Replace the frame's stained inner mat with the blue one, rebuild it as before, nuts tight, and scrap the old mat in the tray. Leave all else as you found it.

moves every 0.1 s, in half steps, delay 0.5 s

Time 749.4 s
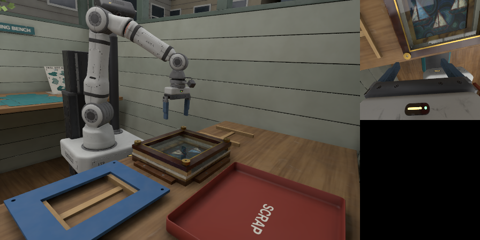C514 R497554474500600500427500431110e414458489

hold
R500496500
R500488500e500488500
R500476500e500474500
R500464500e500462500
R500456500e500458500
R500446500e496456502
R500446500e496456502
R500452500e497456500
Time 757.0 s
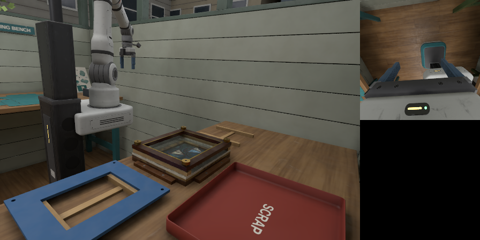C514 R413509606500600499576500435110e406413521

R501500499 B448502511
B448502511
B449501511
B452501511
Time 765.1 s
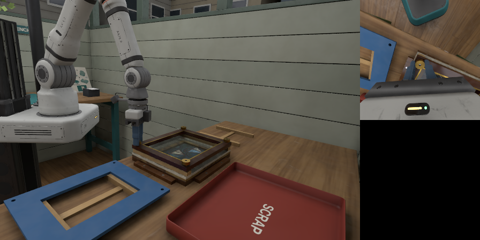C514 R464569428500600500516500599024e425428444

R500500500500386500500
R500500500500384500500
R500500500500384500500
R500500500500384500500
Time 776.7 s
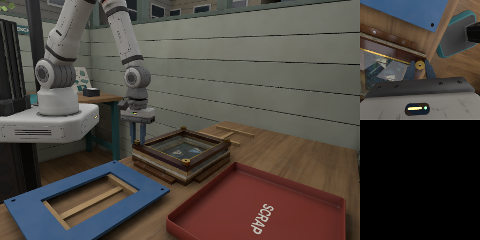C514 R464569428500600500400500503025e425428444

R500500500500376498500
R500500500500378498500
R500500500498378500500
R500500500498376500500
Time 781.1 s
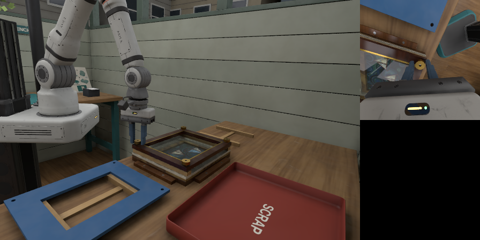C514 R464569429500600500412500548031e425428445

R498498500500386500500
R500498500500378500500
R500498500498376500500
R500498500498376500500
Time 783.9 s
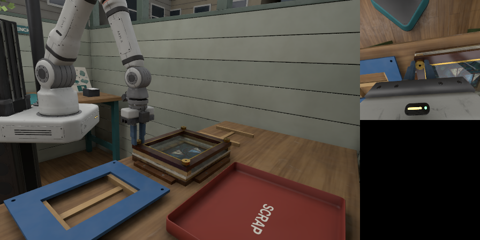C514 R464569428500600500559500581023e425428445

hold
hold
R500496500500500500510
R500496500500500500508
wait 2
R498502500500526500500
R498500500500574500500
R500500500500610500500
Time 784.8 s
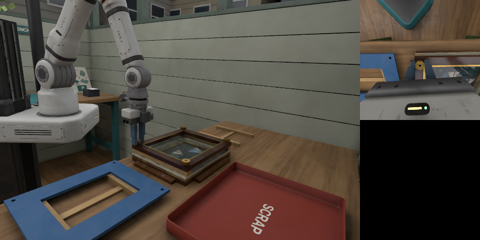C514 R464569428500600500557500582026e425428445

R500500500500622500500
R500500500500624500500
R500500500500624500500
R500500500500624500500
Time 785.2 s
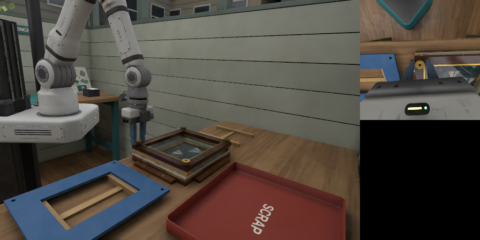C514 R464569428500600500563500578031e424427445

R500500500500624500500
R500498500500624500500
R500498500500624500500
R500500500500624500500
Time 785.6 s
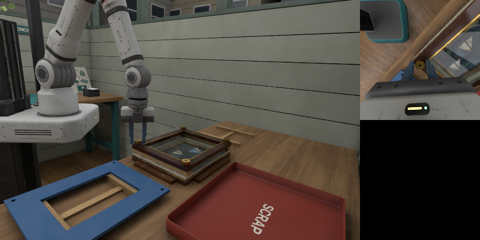C514 R464569428500600500600500494031e425427445

R500500500500624500500
R500500500500624498500
R500500502500624498500
R498500502502624500500
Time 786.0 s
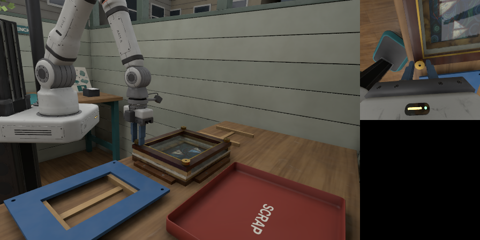C514 R464569428500600500558500418031e424427445

R500500500502624500500
R500500498500624500500
R500498500500624500500
R500498500500624500500
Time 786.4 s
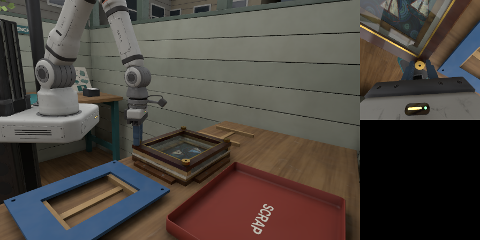C514 R464569428500600500483500401031e424427445

R500500500500624500500
R500500500500624500500
R500500500500624498500
R500500500500624498500
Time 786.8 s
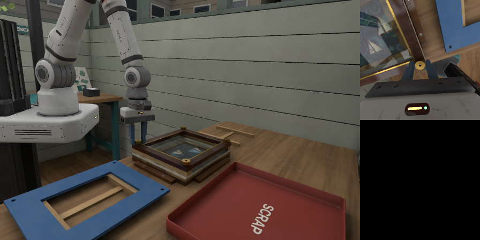C514 R464569428500600500407500462031e424427445

R500500500502624500500
R500500500502624500500
R500500500500624500500
R498500500500596500500
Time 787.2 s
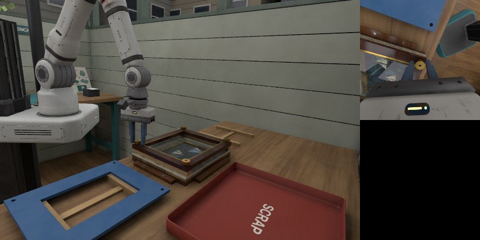C514 R464569428500600500413500549031e424427445

R500498500500550500500
hold
hold
hold
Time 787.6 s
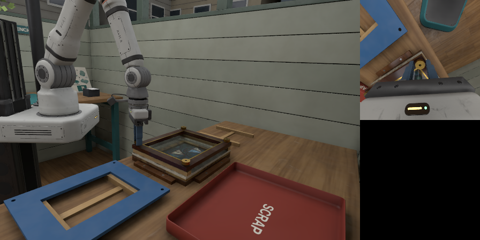C514 R464569428500600500484500599031e425427445

hold
hold
R500502500
hold
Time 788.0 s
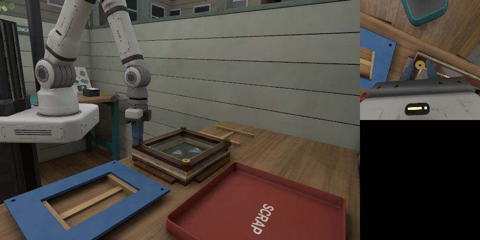C514 R464569428500600500517500598031e424427445

hold
hold
R500500500500500500469
hold
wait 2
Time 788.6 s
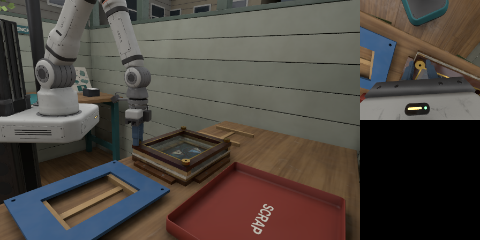C514 R464569428500600500517500599031e425428445

R500500500500474500500
R500498500500426500500
R500498500500390500500
R500500500500378500500
R500500500498376500500
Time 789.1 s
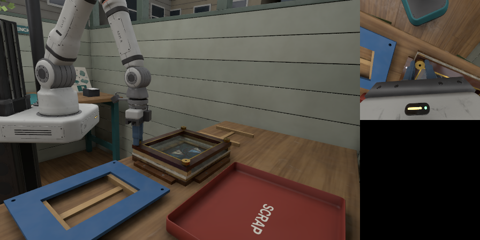C514 R464569428500600500517500599025e425428445

R500500500498376500500
R500498500500376500500
R500498500500376500500
R500498500500376500500
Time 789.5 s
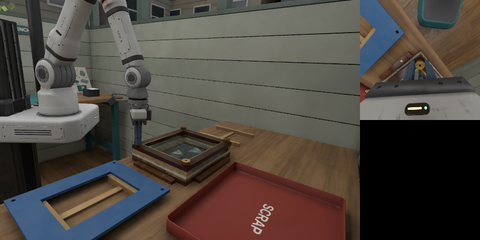C514 R464569429500600500451500587025e425428445

R500500500500376500500
R500500500500374500500
R500500500500374500500
R500500500500376500500
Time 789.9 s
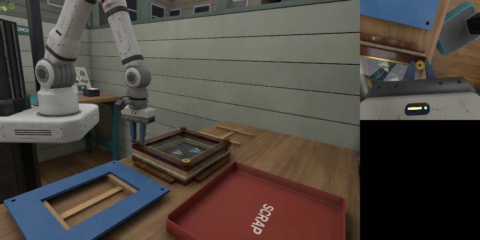C514 R464569429500600500401500517025e425427445

R500498500500376500500
R502498500500376500500
R502498500500376498500
R502498500500376498500
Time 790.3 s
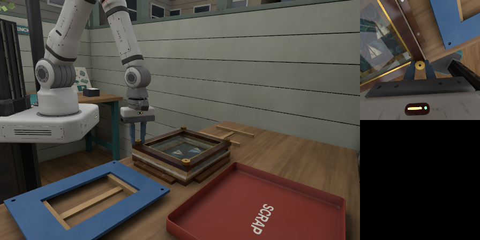C514 R464569429500600500426500433025e425427445

R502500500500376500500
R502498500498376500500
R502498500500376500500
R500498500500376500500
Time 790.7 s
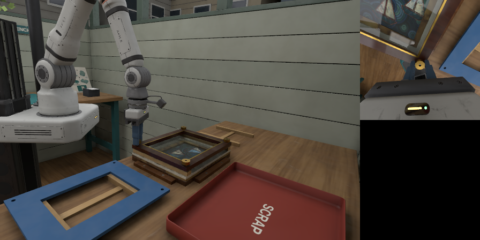C514 R464569429499600500495500400025e425427445

R500498502500376498500
R500498502500376500500
R500498500500376500500
R500498500500376500500
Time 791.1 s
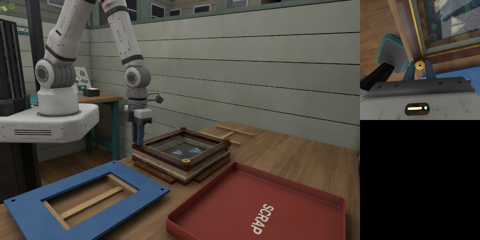C514 R464569428499600500575501434025e425427445

R500498500500376500500
R500496500500402500500
R500496500500450500500
R500496500
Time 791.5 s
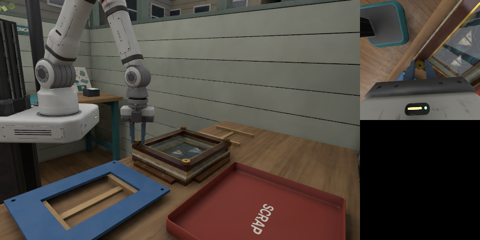C514 R464568428500600500598500518025e424427445

hold
R500498500
hold
hold
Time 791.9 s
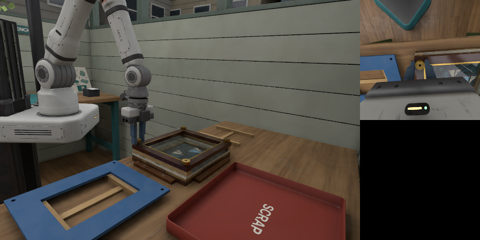C514 R464568429500600500558500581025e424427445

R498486500500504500500
R496476498500514500500
R489480491500540498500
R481492482500570500500
R474498476500594500500
R470500474500608500500
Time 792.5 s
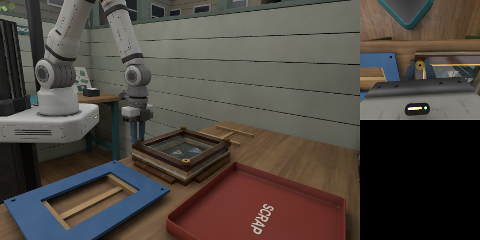C514 R464567428499600500557500582025e423426445

R468500473500612500500
R470500474500610500500
R476504478500596502500
R479514484500576502500
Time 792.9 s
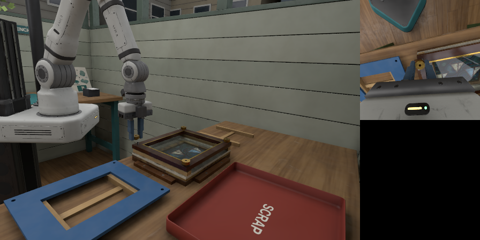C514 R462564427500600500578500563025e420425445

R489544491500544500500
R496574496500518500500
R500582498
R500574500
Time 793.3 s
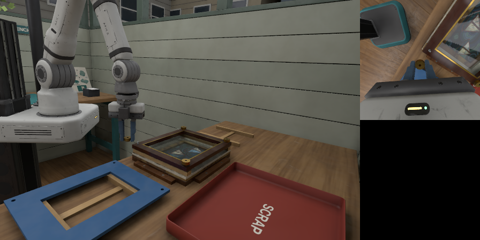C514 R455564421500600500598500480025e416424442

R498552500
R500534500
R500516500
R500504502500502500511
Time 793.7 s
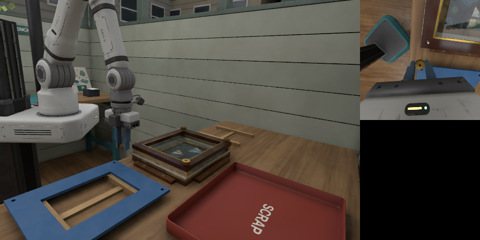C514 R453575419499600500589501454025e426431435

hold
hold
hold
hold
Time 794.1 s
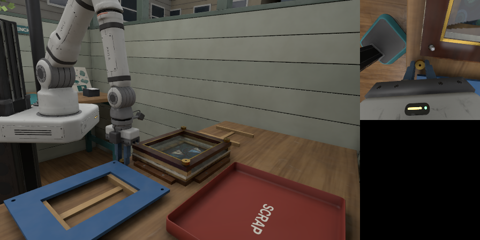C514 R453585419500600500589501454025e432437431

hold
hold
hold
R500470500
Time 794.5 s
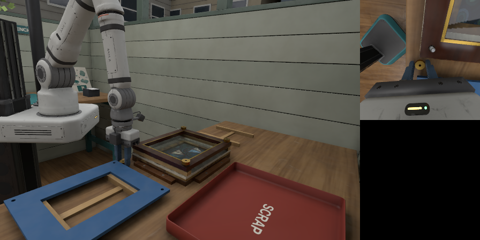C514 R453586419499600500588501453036e432437431

R500438498
R498406500
R500392500500502500500
R508406497500516500500
R515434493500534500500
R529468486500564500500
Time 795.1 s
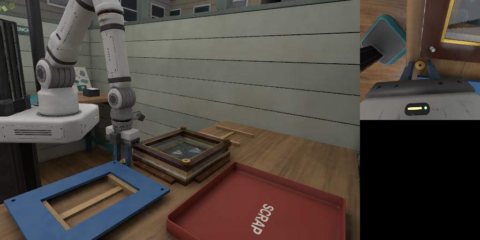C514 R453584419499600500588501453036e431435432

R539490483500592500500
R546502480500608500500
R546504478502614500500
R548502478502616500500
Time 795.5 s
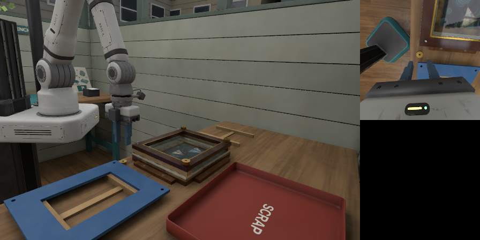C514 R453562418500600500584500446036e413422443

R548502478500616500500
R548502480500616500500
R548502480500616498500
R546502478500616498500
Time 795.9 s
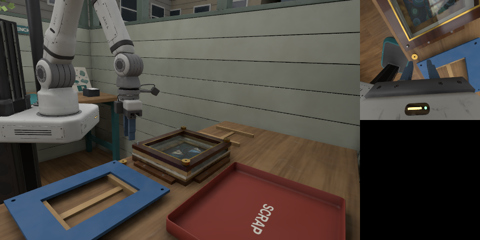C514 R462560415500600500533500406036e417425441

R548502478500614500500
R548502478500614500500
R548502478500616500500
R546502480500616498500
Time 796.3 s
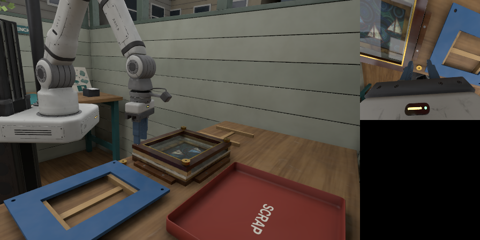C514 R471560411499600500461500408036e422428439

R548502480500616498500
R548502478500616500500
R548502478500616500500
R548502478500616498500
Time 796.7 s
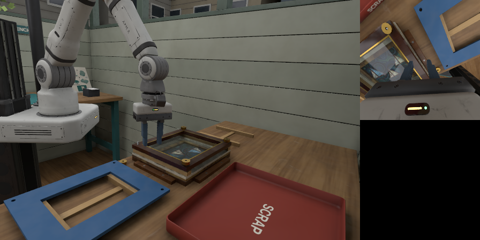C514 R481560406500600500406500467036e427432436

R548500480500616498500
R546502480500616500500
R544502479500610500500
R535502483500590498500
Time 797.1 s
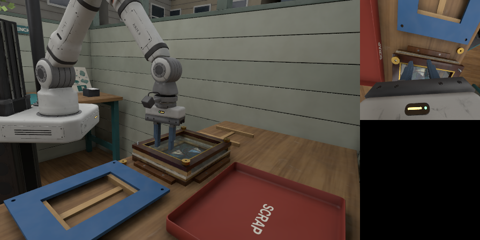C514 R491561401500600500413500549036e433437433

R525500486500566498500
R515498493500536500500
hold
R500500500
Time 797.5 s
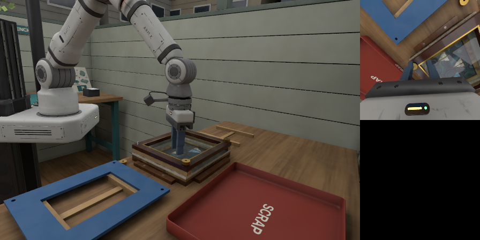C514 R502561396500600500488500599036e440444430

hold
hold
hold
R500516500
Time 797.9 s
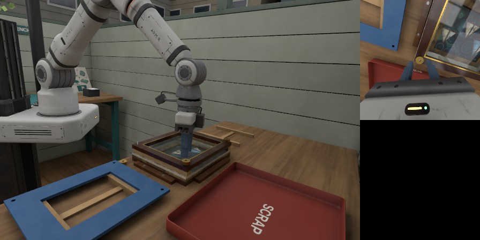C514 R507562394500600500527500596036e442446429

R500532498
R500538498
R500532500
R498518500
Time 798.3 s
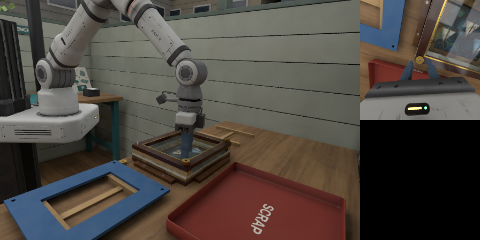C514 R507562394500600500528500596036e442446429

hold
hold
hold
R500500500500500500482
